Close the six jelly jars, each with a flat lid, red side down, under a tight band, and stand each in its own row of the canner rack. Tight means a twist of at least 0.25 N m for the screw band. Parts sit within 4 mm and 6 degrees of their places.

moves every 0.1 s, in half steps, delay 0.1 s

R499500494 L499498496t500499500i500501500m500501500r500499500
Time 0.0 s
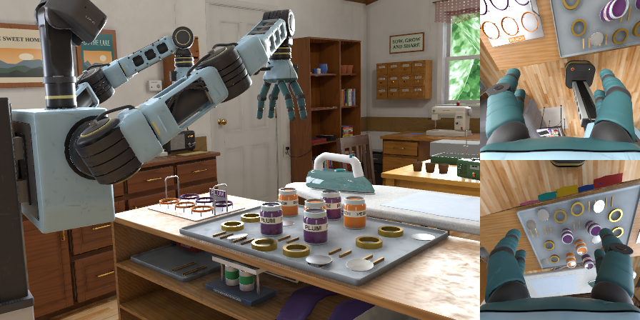C508 R522519560500600500444500583112t519434631i519566631m481566631r481434631e488495498 L454518636500600500556500417112t519566631i519434631m481434631r481566631e387497620

R497504478 L486502509500496500500t500488500i500512500m500512500r500488500
R494508450e541494429 L464508531500490500500e472496502
R492516414e554484379 L442530552500480500500t500489500i500511500m500511500r500489500e447500508
R488524380e554484346 L429560564502474500500t500489500i500511500m500511500r500489500e430516516
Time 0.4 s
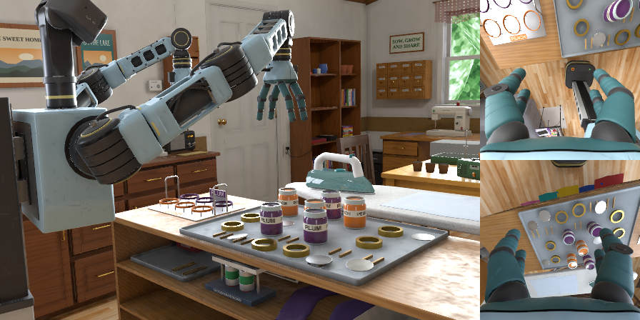C508 R521520557501600500444501583112t519434631i519566631m481566631r481434631e491495494 L451519639500600500558500419095t519555631i519444631m481444631r481556631e385497621

R485530358e545496333 L433596557502468500500t500489500i500511500m500511500r500489500e429540523
R483532348 L450624542500466500500t500489500i500511500m500511500r500489500e438556525
R485532347 L471644525500466500500t500489500i500511500m500511500r500489500e452558522
R485532349 L488652511500466500500t500491500i500511500m500511500r500489500
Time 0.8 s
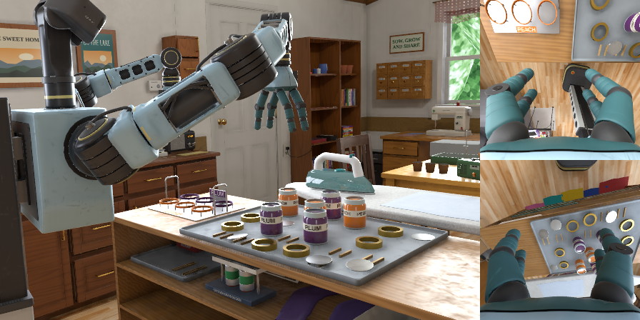C508 R519525535501600501444500583112t519434631i519566631m481566631r481434631e499493467 L441535649500600500572500431072t519543631i519455631m481455631r481545631e373502624

R487532349 L494642501502468500500t500496500i500504500m500504500r500496500
R485532349 L497624497502472500500t500497500i500504500m500504500r500496500
R485532347499500502500 L497588497500480500500t500497499i500503499m500503499r500497499
R485530349 L497548497t500492498i500512498m500512498r500488498
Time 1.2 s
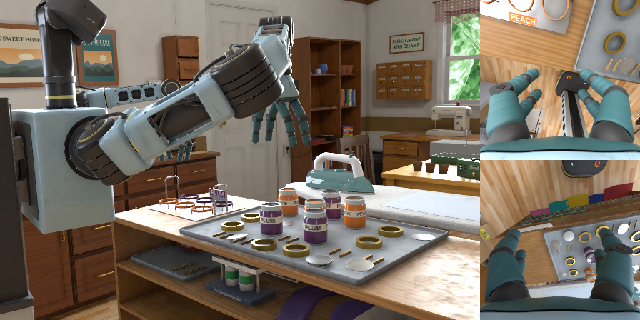C508 R517530510501600501444500583112t519434631i519566631m481566631r481434631e499500442 L440558650499600500583501444058t519536631i519462632m481462632r481538631e368510626

R486528362 L498516499500496498500t500496499i500506499m500506499r500494499
R488524380 L500502498t500501500i500500501m500500501r500500501
R490518414 Lt500504501i500496501m500496501r500504501
R495510452
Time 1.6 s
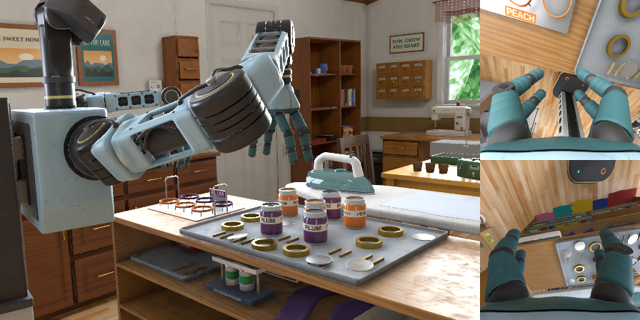C508 R515535488501600501444499583112t519434631i519566631m481566631r481434631e493510423 L440562650500600500585500447049t519533630i519468631m481468631r481532631e367513627

hold
hold
hold
hold
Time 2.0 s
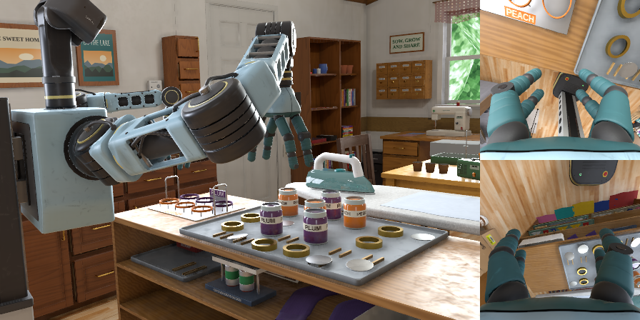C508 R515536485500600500444500583112t519434631i519566631m481566631r481434631e491513419 L440562650500600500585500447053t519535631i519465631m481465631r481535631e367513627

hold
hold
R497498497 L497498497
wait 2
R497498497
L498498499
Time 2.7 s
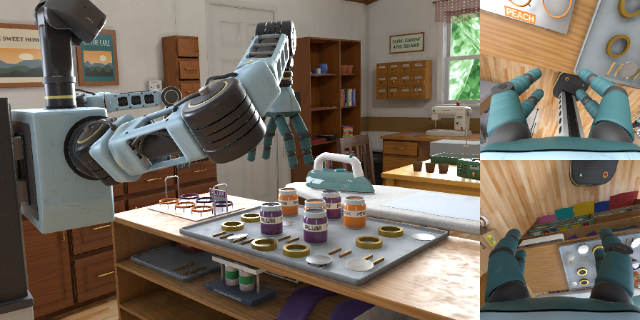C508 R514536484500600500444500583112t519434631i519566631m481566631r481434631e491513419 L440562649500600500585500447053t519535631i519465631m481465631r481535631e367513627

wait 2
B501500499
B506501490
B515502475
B526504458
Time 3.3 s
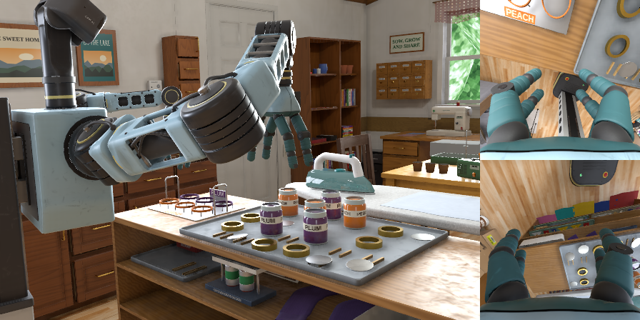C508 R514536483500600500445500584112t519434631i519566631m481566631r481434631e491513419 L441561649500600500584500446053t519535631i519465631m481465631r481535631e368513628

B535505445
B542505434
B546505428
B547505426
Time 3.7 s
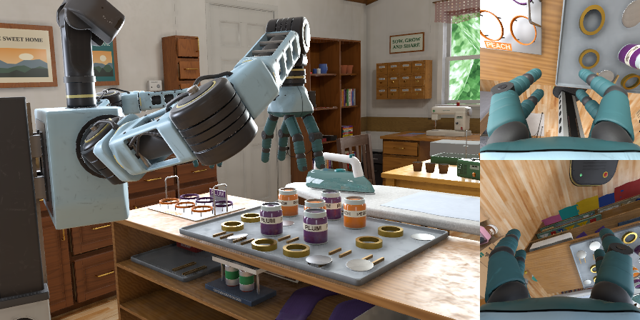C508 R521536475500600500458500591112t519434631i519566631m481566631r481434631e488513414 L473562649500600500576500435053t519535631i519465631m481465631r481535631e397513638

B544504430
B540504437
B532504448
B523503463
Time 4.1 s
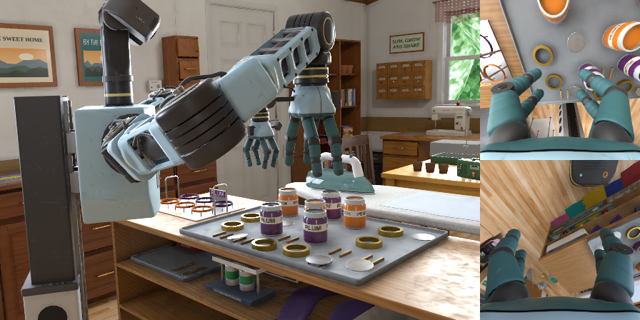C508 R528536461500600500476500597112t519434631i519566631m481566631r481434631e483514407 L515562641500600500561500421053t519535631i519465631m481465631r481535631e438513646

B512502480
hold
hold
hold
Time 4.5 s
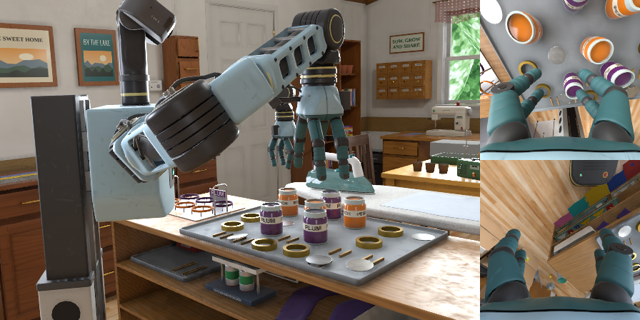C508 R529536455500600500484500599112t519434631i519566631m481566631r481434631e480514405 L530562636500600500555500417053t519535631i519465631m481465631r481535631e453513646

hold
hold
hold
hold
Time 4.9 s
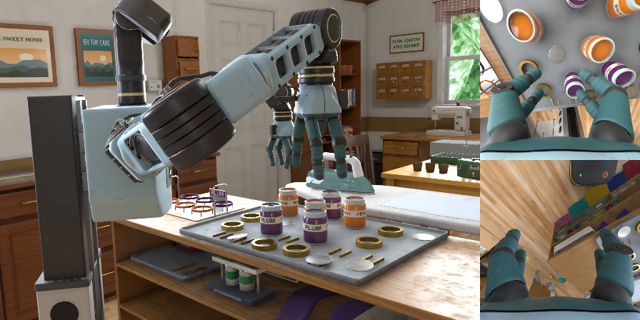C508 R529536455500600500484500599112t519434631i519566631m481566631r481434631e481513406 L529562637500600500555500417053t519535631i519465631m481465631r481535631e453513646

hold
L493528506
L490564511
L491606512500498500500
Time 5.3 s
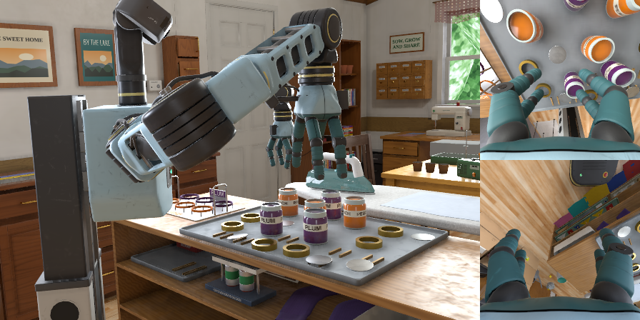C508 R529536455500600500483500599112t519434631i519566631m481566631r481434631e480513406 L529562637500600500555500417053t519535631i519465631m481465631r481535631e453513646

L492634510
L493650506e507534503
L494654501
L496638499500498498500
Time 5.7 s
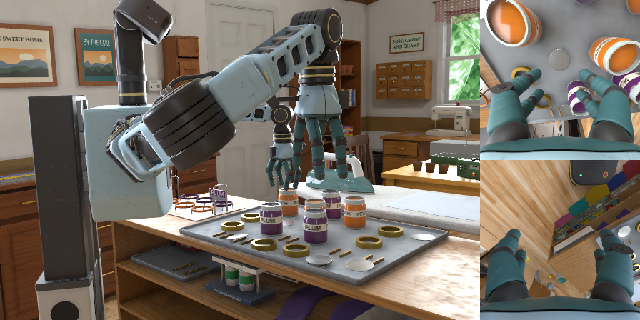C508 R529536455500600500483500599112t519434631i519566631m481566631r481434631e481514406 L528582638500600500556500417053t519535631i519465631m481465631r481535631e453519648

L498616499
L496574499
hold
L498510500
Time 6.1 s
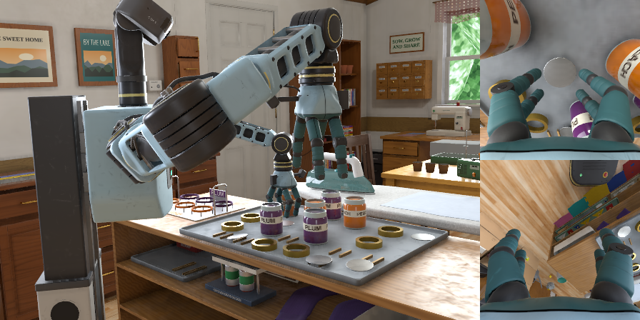C508 R529536455500600500483500599112t519434631i519566631m481566631r481434631e481514406 L528603638499600500557500418053t519535631i519465631m481465631r481535631e456523647

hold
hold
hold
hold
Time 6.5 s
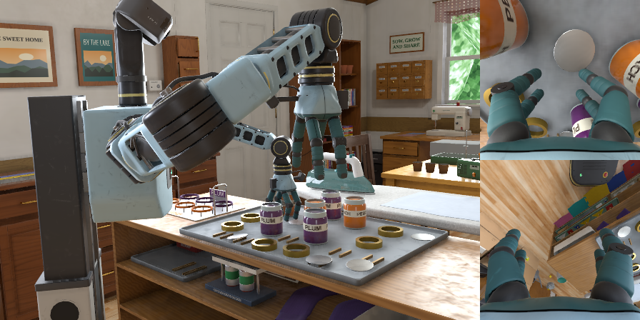C508 R529536455500600500483500599112t519434631i519566631m481566631r481434631e481514406 L528604639500600500557500418053t519535631i519465631m481465631r481535631e456524647

L498486499500520500500
L498474499500546500500
L498468499502580500500
L498470499502606500500e496492501
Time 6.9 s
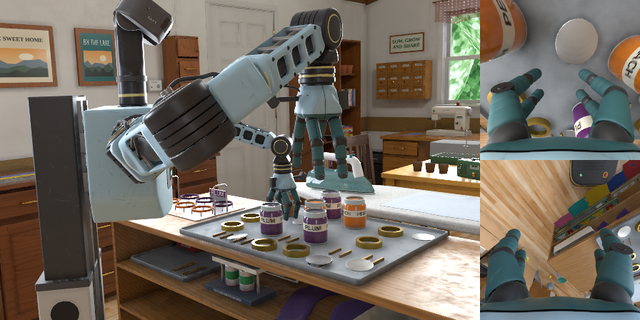C508 R529536455500600500483500599112t519434631i519566631m481566631r481434631e481514406 L528603638500600500549500413053t519535631i519465631m481465631r481535631e455524647

L498472500500624500500e502492500
L498472500500632502500e502492500
L498474500500634502500e502494500
L498474499500634500500e500496500
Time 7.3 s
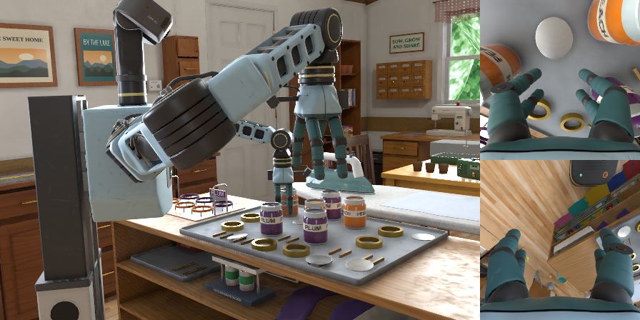C508 R529536455500600500483500599112t519434631i519566631m481566631r481434631e480513406 L528598639500600500486500401053t519535631i519465631m481465631r481535631e454522647

L500476500500634500500e500496500
L502474500500634500500e500492498
L506474501500634500500
L508476500500636500500
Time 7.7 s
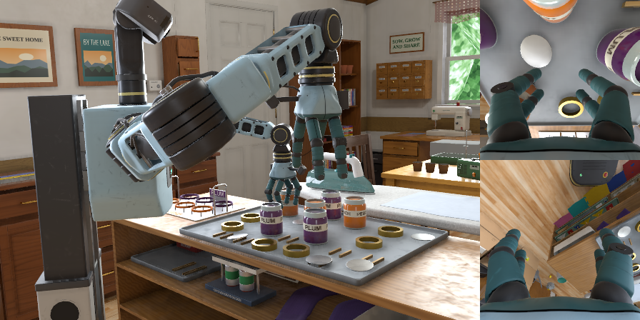C508 R529536455500600500483500599112t519434631i519566631m481566631r481434631e480513406 L528594639500600500421500438053t519535631i519465631m481465631r481535631e454522648

L511478502500636502500
L513480501500634502500
L515482503500634500500e519494494
L517484502500634500500e519490492
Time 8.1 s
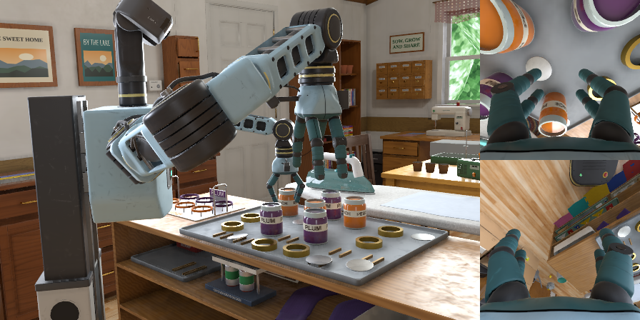C508 R529536455500600500483500599112t519434631i519566631m481566631r481434631e481514406 L530590639500600500401500511053t519535631i519465631m481465631r481535631e455521647

L519488502500634500500
L521490501502634500500
L521490503500634500500
L521492503500634500500
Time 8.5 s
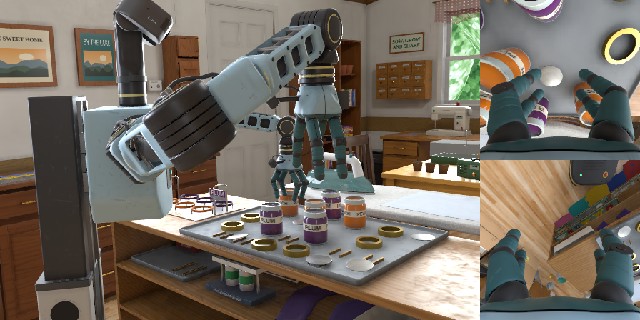C508 R529536455500600500483500599112t519434631i519566631m481566631r481434631e481514406 L533588639500600500436500577053t519535631i519465631m481465631r481535631e458520646

L521496503500634500500e524496488
L521496503500630498500
L519498502501616498500
L515496503502596500500
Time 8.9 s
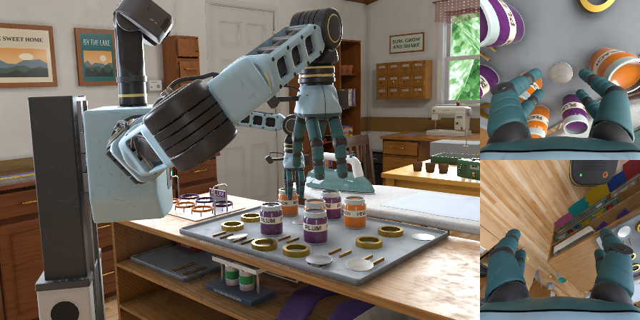C508 R529536455500600500483500599112t519434631i519566631m481566631r481434631e481514406 L537587640500600500507500600053t519535631i519465631m481465631r481535631e462520644

L508498500502562500500
L504498501500532500500
hold
hold
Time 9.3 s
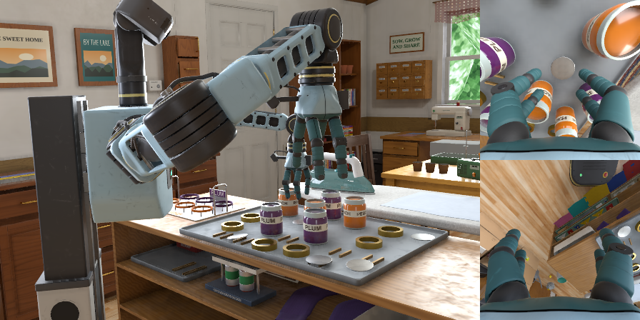C508 R529536455500600500483500599112t519434631i519566631m481566631r481434631e481514406 L540587640500600500549500587053t519535631i519465631m481465631r481535631e464521643

hold
hold
L504534501
L513568503
L514598505
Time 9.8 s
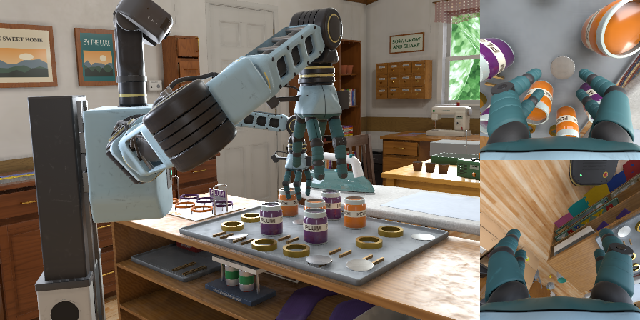C508 R529536455500600500483500599112t519434631i519566631m481566631r481434631e481514406 L540589640500600500550500587053t519535631i519465631m481465631r481535631e464521643

L509602504e527534485
L502578501e520524489
L500548500501500498500
hold
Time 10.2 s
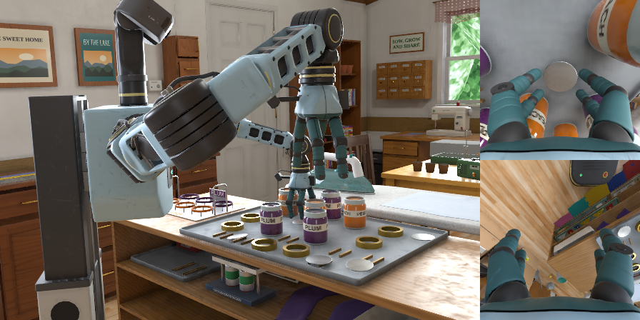C508 R529536455500600500483500599112t519434631i519566631m481566631r481434631e481514406 L542605641499600500550501587053t519535631i519465631m481465631r481535631e469527641

hold
hold
hold
L498502500
L498506499
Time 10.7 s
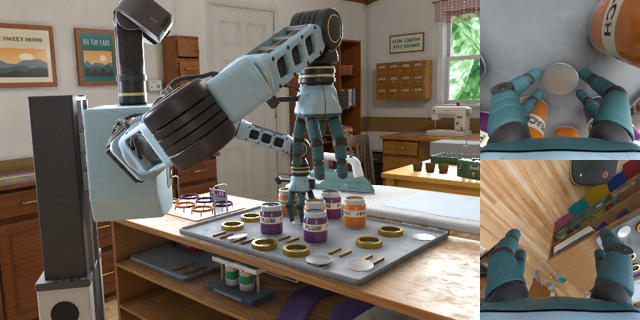C508 R529536455500600500483500599112t519434631i519566631m481566631r481434631e480513406 L542606641500600500550500587053t519535631i519465631m481465631r481535631e469527640

L496508499
L498510499
L498510500
L498510500
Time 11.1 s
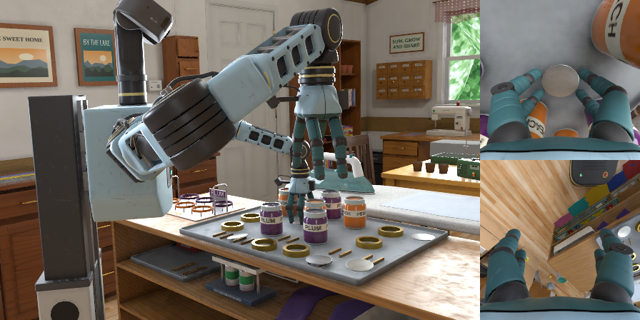C508 R529536455500600500483500599112t519434631i519566631m481566631r481434631e480513406 L542608641500600500550500587053t519535631i519465631m481465631r481535631e469528640

L498510500
L498510499
L498498499
hold
